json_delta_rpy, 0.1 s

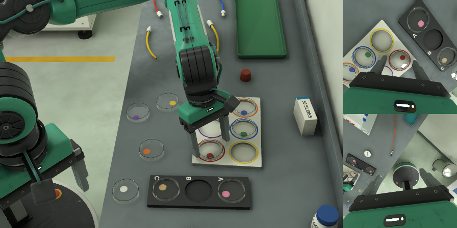R 578 25 1125, 0 0 -100, 0 -100 0, 110. L 492 440 856, 24 -4 -97, -16 -99 0, 74. Camera 999 -64 1685, -55 43 -71, 66 75 -6

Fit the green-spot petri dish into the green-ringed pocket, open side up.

{"left": {"position": {"x": 0.6, "y": 13.9, "z": 8.3}}}
